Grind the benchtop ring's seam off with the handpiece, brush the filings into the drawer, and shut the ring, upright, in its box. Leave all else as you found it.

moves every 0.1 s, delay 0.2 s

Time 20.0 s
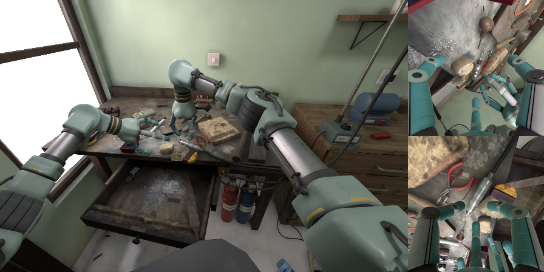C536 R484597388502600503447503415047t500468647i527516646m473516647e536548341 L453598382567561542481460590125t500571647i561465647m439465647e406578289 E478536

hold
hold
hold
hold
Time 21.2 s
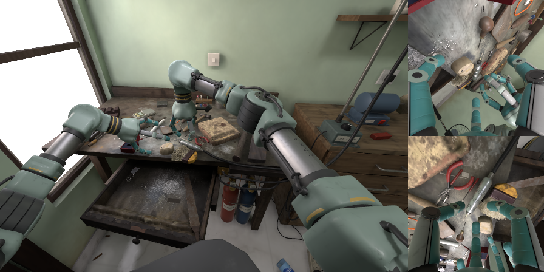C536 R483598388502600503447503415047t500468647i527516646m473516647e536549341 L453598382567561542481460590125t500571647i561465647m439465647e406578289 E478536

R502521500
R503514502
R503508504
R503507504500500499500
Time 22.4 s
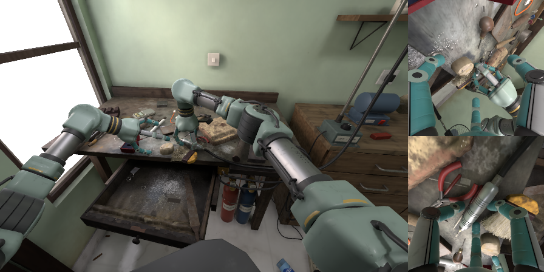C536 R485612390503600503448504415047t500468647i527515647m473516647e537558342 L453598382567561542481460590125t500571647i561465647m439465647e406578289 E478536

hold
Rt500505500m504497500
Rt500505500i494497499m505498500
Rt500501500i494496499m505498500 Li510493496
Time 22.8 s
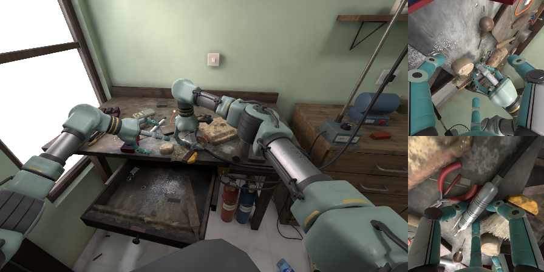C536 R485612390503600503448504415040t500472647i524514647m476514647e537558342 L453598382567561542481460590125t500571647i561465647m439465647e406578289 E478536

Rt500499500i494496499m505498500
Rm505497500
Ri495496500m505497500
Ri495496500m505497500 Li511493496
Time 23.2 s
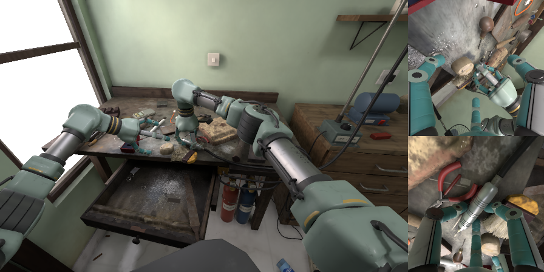C536 R485612390503600503448504415033t500472647i520512647m481511647e537558342 L453599382567561542481460590125t500571647i561465647m439465647e406578289 E478536

Ri495496500m505497500
Ri494496499m500499499
Ri494496499
Ri494495499
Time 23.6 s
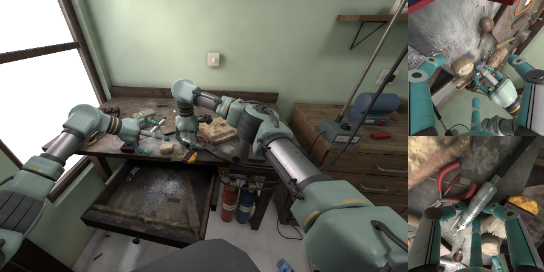C536 R485612390503600503448504415029t500471647i517511648m485509647e537558342 L453599382567561542481460590125t500571647i561465647m439465647e406578289 E478536

Ri494495499
Ri494495499
Ri494495499
Ri494495498
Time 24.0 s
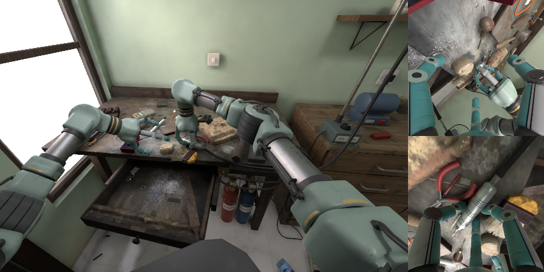C536 R485612390503600503448504415027t500470647i514510648m484509646e537558342 L453599382567561542481460590125t500571647i561465647m439465647e406578289 E478536

Ri494494498
Ri493494498
Li511492496
hold
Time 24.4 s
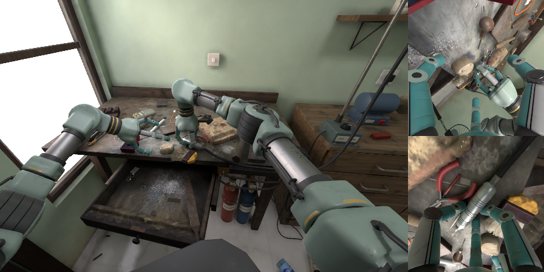C536 R485612390503600503448504415026t500470647i511509648m484509646e537558342 L453599382567561542481460590125t500571647i561465647m439465647e406578289 E478536

Ri494494498
Rt500512496i487490492m510494495
Rt500522491i476484482m522488487
Rt500529486i470479472m529484479
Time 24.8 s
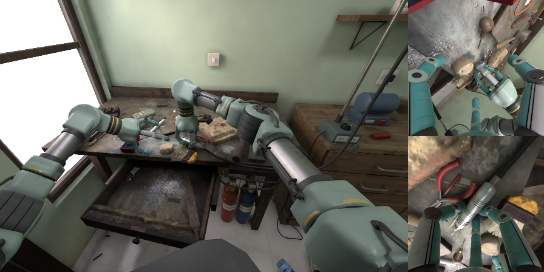C536 R485612390503600503448504415024t500469648i509508648m484509646e537558342 L453599382567561542481460590125t500571647i561465647m439465647e406578289 E478536

Rt500528486i476480476m522486483 Li512493496
Rt500528487
Ri478480478
hold
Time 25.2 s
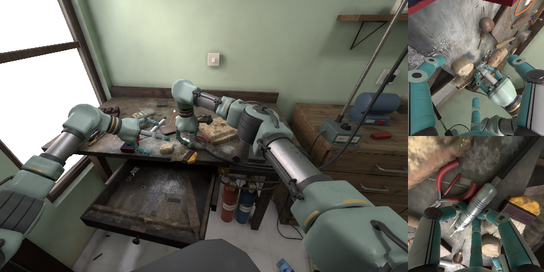C536 R485612390503600503448504415014t500472646i502507645m491506643e537558341 L453598382567562542481460590125t500571647i561464647m439465647e406578289 E478536

hold
hold
Ri478479478m520486484
hold
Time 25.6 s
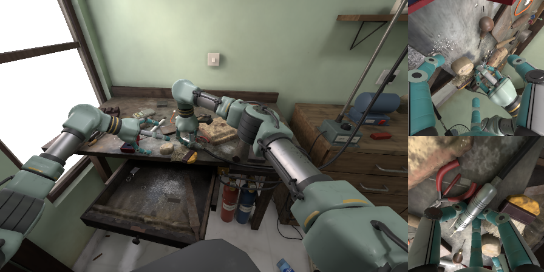C536 R485612390503600503448504415014t500472646i502507645m491506643e537558341 L453598382567561542481460590125t500571647i561464647m439465647e406578289 E478536

hold
hold
hold
Ri479478478m520485484
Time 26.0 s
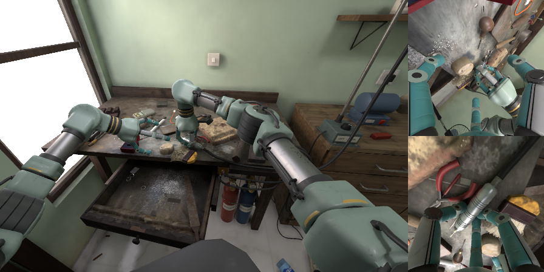C536 R485612390502600503448504415014t500472646i502507645m491506643e537558341 L453598382567561542481460590125t500571647i561465647m439465647e406578289 E478536

hold
hold
R500491498 Li511494496
R500483498
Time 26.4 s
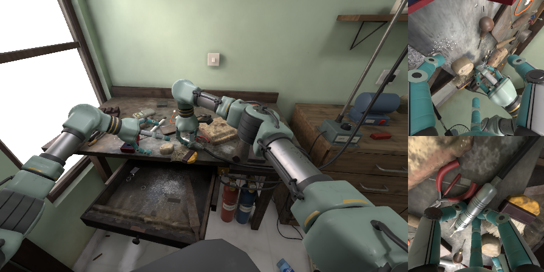C536 R485612390502600503448504415014t500472646i502506645m491506643e537558341 L453598382567561542481460590125t500571647i561465647m439465647e406578289 E478536

R501472495501500500500t500528486i480478479m519485485
R503468490503500500500
R506471479506501499500
R510479468509501497500
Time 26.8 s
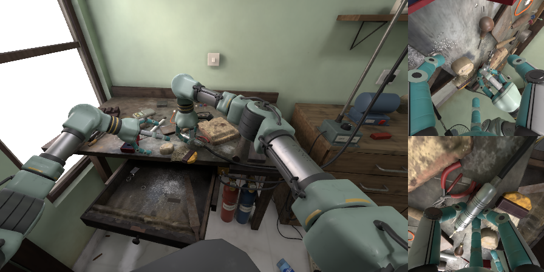C536 R485606389502600504448505415014t500472646i502506645m491506643e538556341 L453598382567562542481460590125t500571647i561465647m439465647e406578289 E478536

R511487458512502496500
R510493449514502496500
R503500443514502496500i481477479m518485485
R491508443511502497500
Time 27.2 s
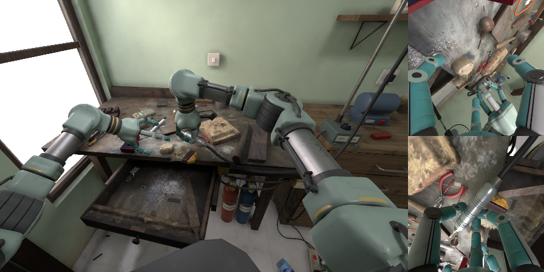C536 R489599378506598517447517417014t500472646i502506645m491506643e549550342 L453598382567562542481460590125t500571647i561465647m439465647e406578289 E478536

R478515446508501497500
R468521449506501498500
R464522455505501498500
R462522463505501498500
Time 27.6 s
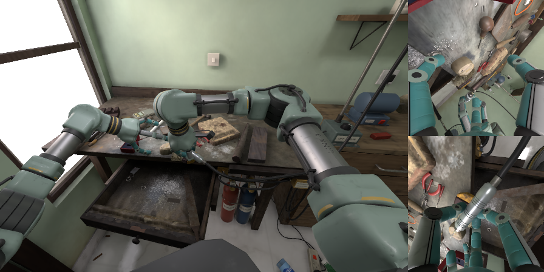C536 R485603358510595530446530421014t500472646i502506645m491506643e551545342 L453598382567562542481460590125t500571647i561465647m439465647e406578289 E478536

R462520475505501498500
R464519488506501499500i482477480m517485486
R466517500507501499500
R467516508507500499500 Li511493497
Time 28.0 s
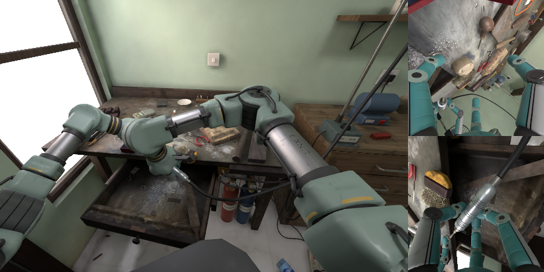C536 R472611347513592536446537424014t500472646i502506645m491506643e534545340 L453598382567561542481460590125t500571647i561465647m439465647e406578289 E478536

R467515512507500498500
R468515514507501498500
R470514513507501498500
R475511510506501499500
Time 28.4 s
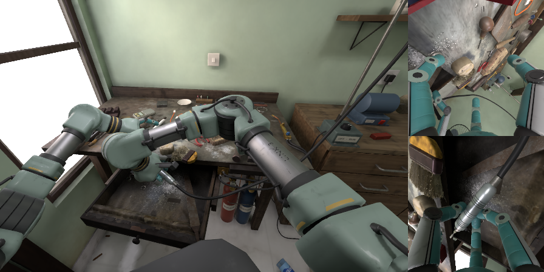C536 R460618350515589544447545428014t500472646i502506645m491505643e520550337 L453598382567561542481460590125t500571647i561465647m439465647e406578289 E478536

R483507507505500499500i482476481m516484487 Li511493496
R491503503
hold
R500499499500500501500 Li511493495
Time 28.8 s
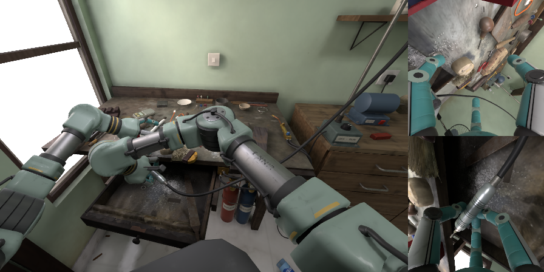C536 R451622354517585550447551432014t500472646i502506645m492505643e509556333 L453598382567561542481460590125t500571647i561465647m439465647e406578289 E478536

hold
hold
hold
Li512493496
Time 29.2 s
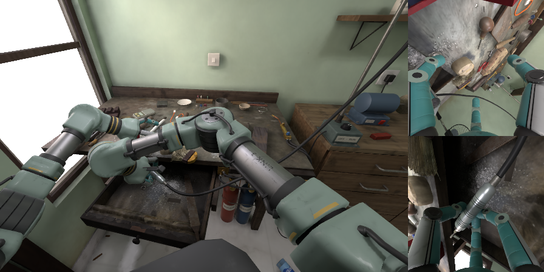C536 R451622354517585550447551432014t500472646i502506645m492505643e509556333 L453599382567561542481460590125t500571647i560465647m439465647e406578289 E478536

Rt500529485i483476480m515484487
R501498500
hold
hold
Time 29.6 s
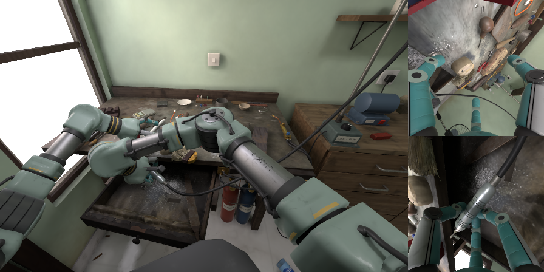C536 R451622354517585550447550432014t500472646i503506645m491505643e509556333 L453598382567561542481460590125t500571647i561465647m439465647e406578289 E478536

Ri484476481
hold
Rm514484488
hold
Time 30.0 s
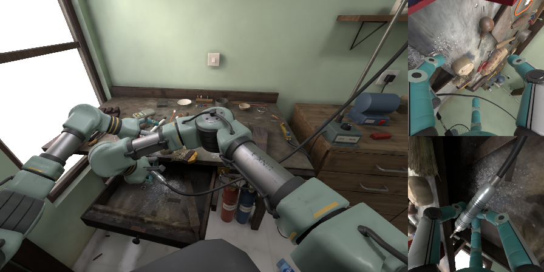C536 R451622354517585550447550432014t500472646i503506645m492505643e509556333 L453598382567561542481460590125t500571647i561465647m439465647e406578289 E478536

hold
hold
hold
hold
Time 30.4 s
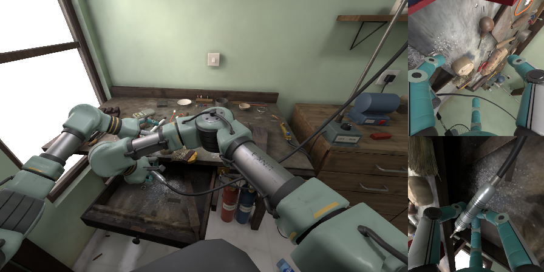C536 R451622354517585550447551432014t500472646i503506645m491505643e509556333 L453598382567561542481460590125t500571647i561465647m439465647e406578289 E478536

hold
Ri485476482m513484489
Li512493496
hold
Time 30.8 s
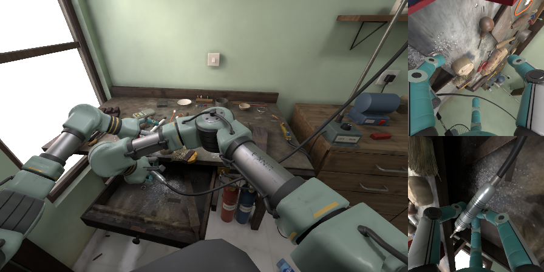C536 R451622354517585550447551432014t500472646i503506645m491505643e509556333 L453598382567561542481460590125t500571647i561465647m439465647e406578289 E478536

R502498501500501500500
R505499504501503501500
R508499508502505501500
R509499510502506501500e505505503
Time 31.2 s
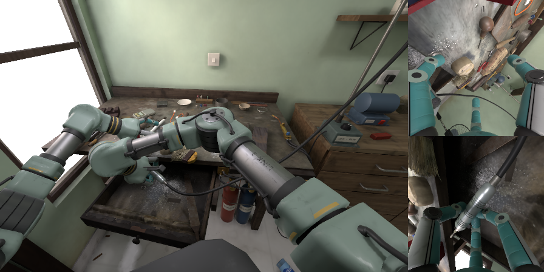C536 R451622355517585550446550432014t500471646i503505645m491505643e509556333 L453598382567561542481460590125t500571647i561465647m439465647e406578289 E478536

R508498510501506501500
hold
Ri486475483m512484489
hold
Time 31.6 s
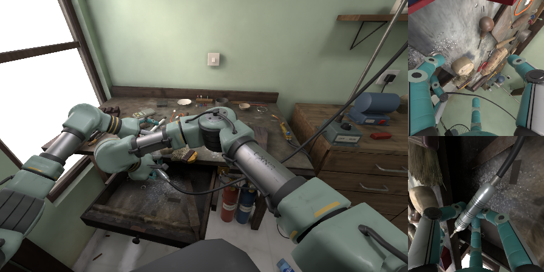C536 R454622358519584550441551437014t500471646i503505645m491505643e511556334 L453598382567561542481460590125t500571647i561465647m439465647e406578289 E478536

R500498499501500500500
Li512494497
hold
hold
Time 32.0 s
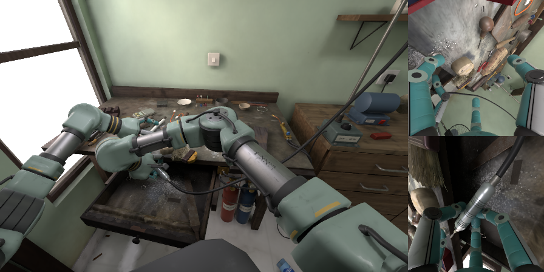C536 R454622358519584551441551438014t500471646i503505645m491505643e511556334 L453598382567561542481460590125t500571647i561465647m439465647e406578289 E478536

hold
Rt500530484m511483489
hold
R501498500
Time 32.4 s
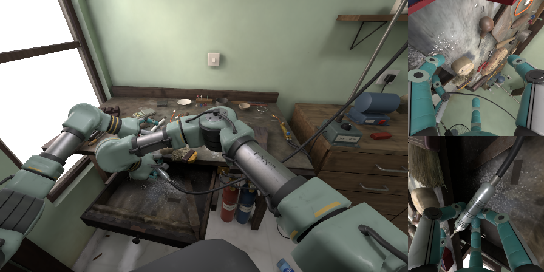C536 R454622358519584551441551438014t500471646i503505645m491505643e511556334 L453598382567561542481460590125t500571647i561465647m439465647e406578289 E478536

R501497502 Li511493495
R502497503
R502497504
R503498503
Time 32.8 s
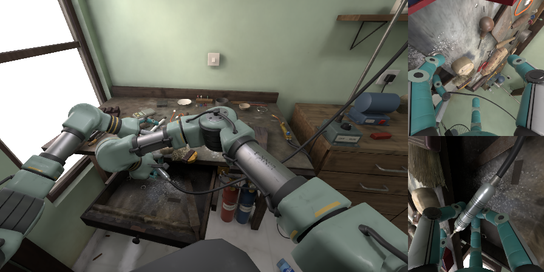C536 R454621359519584551441551438013t500471646i503505645m491504643e512556334 L453598382567561542481460590125t500571647i561465647m439465647e406578289 E478536

R503498502
R503498501
Ri486477483m510483490
hold
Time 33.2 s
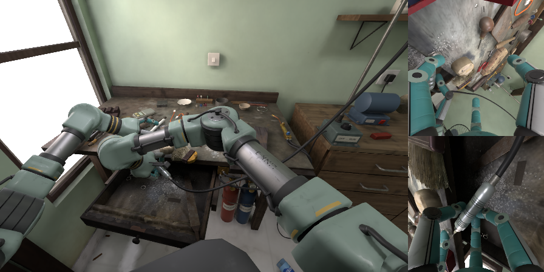C536 R455621360519584551441551438013t500471646i503505645m491505643e513556335 L453598382567561542481460590125t500571647i561465647m439465647e406578289 E478536

R501498500
hold
hold
hold
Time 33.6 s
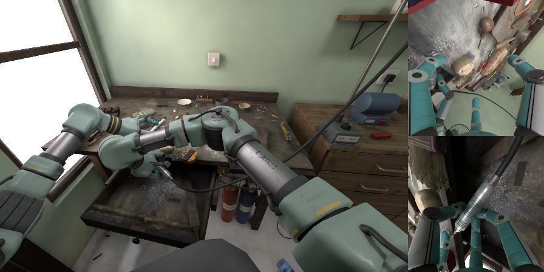C536 R455621360519584551441551438013t500471646i503505645m491505643e513556335 L453598382567561542481460590125t500571647i561465647m439465647e406578289 E478536

hold
hold
hold
R500499500m509482490
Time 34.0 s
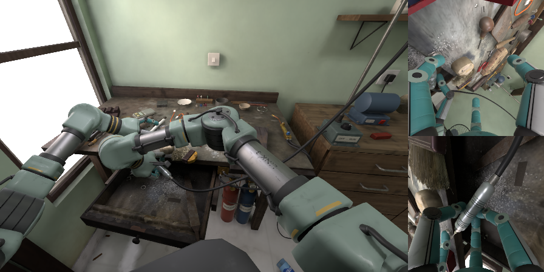C536 R456621360519584551441551438013t500471646i503505645m491505643e513556335 L453598382567561542481460590125t500571647i561465647m439465647e406578289 E478536

hold
hold
hold
hold
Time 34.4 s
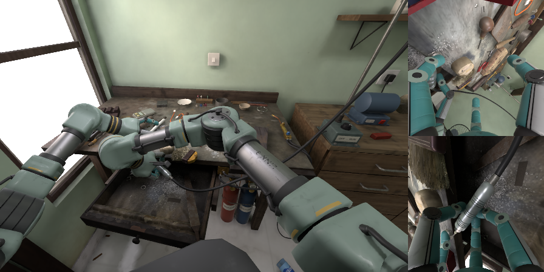C536 R455621361519584551441551438013t500471646i503505645m491505643e513556335 L453598382567561542481460590125t500571647i561465647m439465647e406578289 E478536

R501498499
hold
hold
R501498500
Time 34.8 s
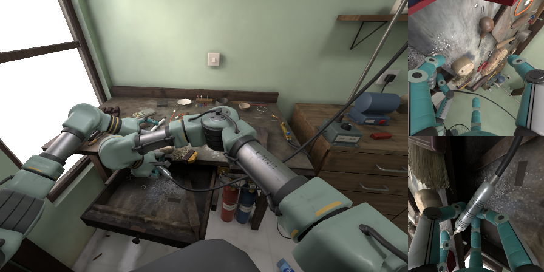C536 R455621361519584551441551437013t500471646i503505645m491505643e513556335 L453598382567561542481460590125t500571647i561465647m439465647e406578289 E478536

hold
Li512494495
hold
hold
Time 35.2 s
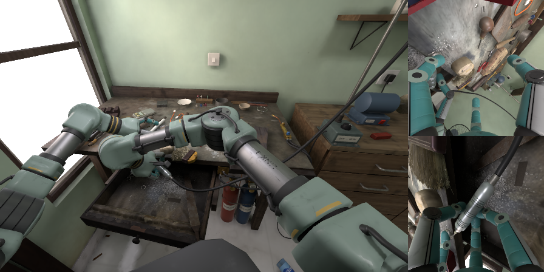C536 R455621361519584551441551437013t500471646i503505645m491505643e513556335 L453598382567561542481460590125t500571647i561465647m439465647e406578289 E478536

hold
Li512493496
hold
R501499499
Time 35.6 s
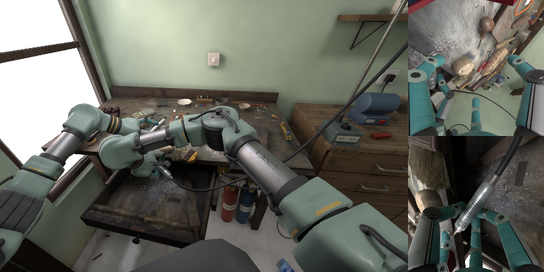C536 R455621361519584551441551437013t500471646i503505645m491505643e513556335 L453598382567561542481460590125t500571647i561465646m439465647e406578289 E478536

hold
hold
Li512493497
hold
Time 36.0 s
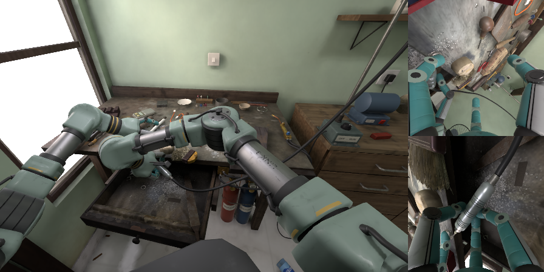C536 R456621361519584551441551437013t500471646i503505645m491505643e513556335 L453598382567561542481460590125t500571647i561465646m439465647e406578289 E478536

R501498500
hold
Li512493496
Rm508482490
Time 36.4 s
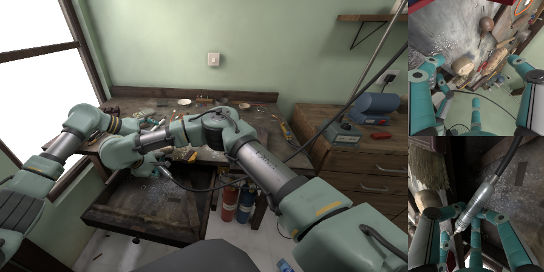C536 R456621361519584551441551437013t500471646i503505645m491505643e513556335 L453598382567561542481460590125t500571647i561465647m439465647e406578289 E478536

hold
hold
hold
hold
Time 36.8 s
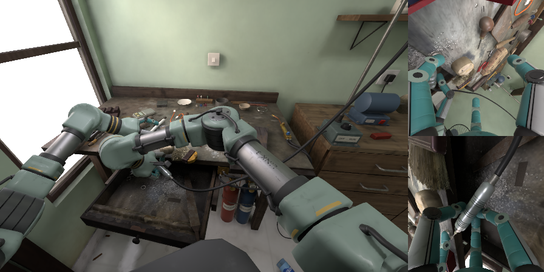C536 R456621361519584551441551437013t500471646i503505645m491505643e513556335 L453598382567561542481460590125t500571647i561465647m439465647e406578289 E478536

Li511493496
hold
hold
hold
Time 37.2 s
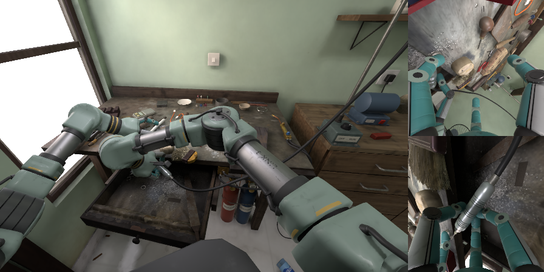C536 R456621361519584551441551437013t500471646i503505645m491505643e513556335 L453598382567561542481460590125t500571647i561465647m439465647e406578289 E478536

Li511493495
hold
hold
hold
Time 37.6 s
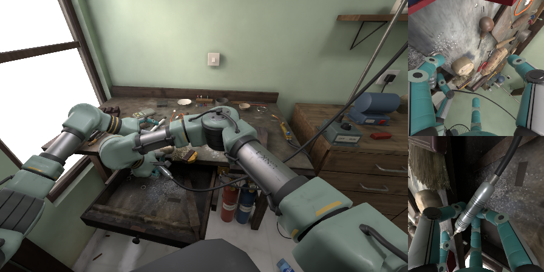C536 R456621361519584551441551437013t500471646i503505645m491505643e513556335 L453598382567561542481460590125t500571647i561465647m439465647e406578289 E478536

hold
hold
hold
hold
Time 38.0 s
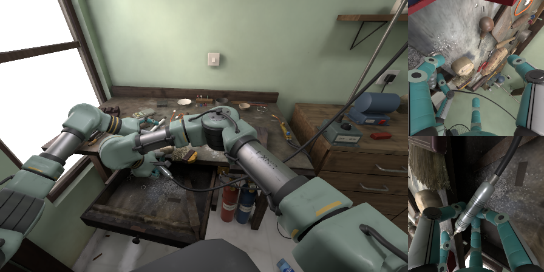C536 R456621361519584551441551437013t500471646i503505645m491505643e513556335 L453598382567561542481460590125t500571647i561465646m439465647e406578289 E478536

R501498500 Li512493496
hold
hold
hold
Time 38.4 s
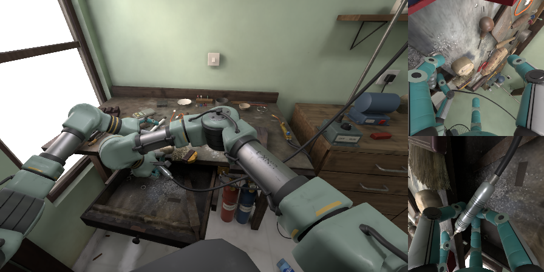C536 R456621361519584551441551437013t500471646i503505645m491505643e513556335 L453598382567561542481460590125t500571647i561465646m439465647e406578289 E478536

hold
hold
hold
Rt501531484i485477483m507482491
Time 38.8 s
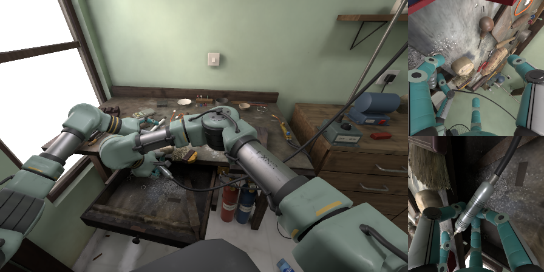C536 R456621361519584551441551437013t500471646i503505645m491505643e513556335 L453598382567561542481460590125t500571647i561465646m439465647e406578289 E478536

hold
hold
R501499500
Li512493497
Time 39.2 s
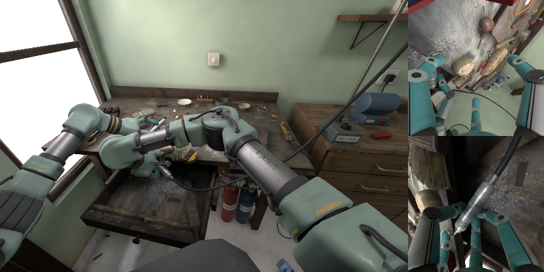C536 R456621361519584551441551437013t500471646i503505645m491505643e513556335 L453598382567561542481460590125t500571647i561465646m439465647e406578289 E478536

hold
hold
Li511493496
hold
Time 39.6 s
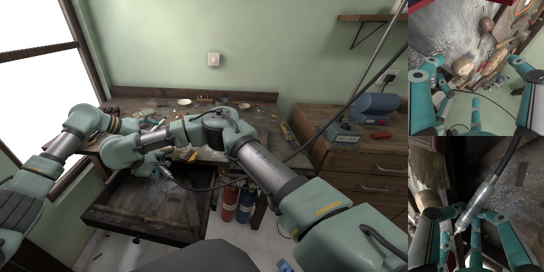C536 R456621361519584551441551437013t500471646i503505645m491505643e513557335 L453598382567561542481460590125t500571647i562465647m439465647e406578289 E478536

hold
R500497499
R499497497
R497498495 Li511493495
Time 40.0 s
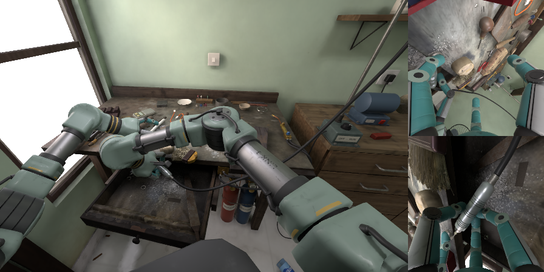C536 R456621361519584551441551437013t500471646i503505645m491505643e513557335 L453598382567561542481460590125t500571647i561465647m439465647e406577289 E478536

R496499493
R495499492
hold
hold
